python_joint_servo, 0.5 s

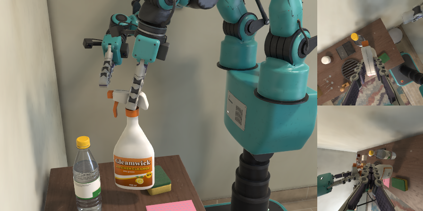R joints -20 36 137 59 57 18, 604 206 298, 27 86 -43, -12 -41 -91, 0. L joints 26 18 118 11 79 -44, 542 362 302, 25 -8 -96, -29 -96 0, 23. Torso joints 213. Camera 632 1130 616, -18 -90 -39, -98 19 0
right.servo_j([-0.342, 0.634, 2.388, 1.027, 0.998, 0.307])
right.gripper.move(0.000)
left.servo_j([0.461, 0.308, 2.062, 0.199, 1.381, -0.770])
left.gripper.move(0.023)
torso.move(0.213)

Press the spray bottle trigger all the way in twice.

right.servo_j([-0.302, 0.582, 2.383, 1.041, 1.034, 0.283])
left.servo_j([0.703, 0.450, 1.997, 0.234, 1.430, -1.008])
left.gripper.move(0.000)
